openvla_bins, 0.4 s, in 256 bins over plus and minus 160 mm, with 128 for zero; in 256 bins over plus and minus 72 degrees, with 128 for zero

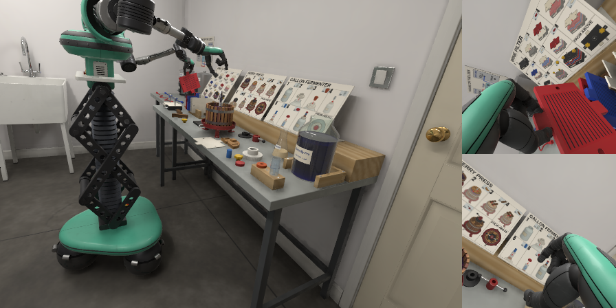R -49 -394 1137, 35 75 56, 80 -55 24, 32, tips 15 14 124, 15 79 125, 6 44 74, -10 40 66, -22 39 59. L -318 -595 1768, -29 62 73, -70 39 -60, 14, tips 17 -26 124, 15 -64 126, 7 -45 63, -10 -43 56, -22 -42 50. Base. Camera 1184, 10 -93 -35

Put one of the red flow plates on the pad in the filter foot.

128 128 128 128 128 128 86 128 128 128 128 128 128 128 128 128 128 128 128 128 128 128 66 121 130 122 117 91 0 128 128 128 128 128 128 128 128 128 128 128 128 128 128 128 128 128 128
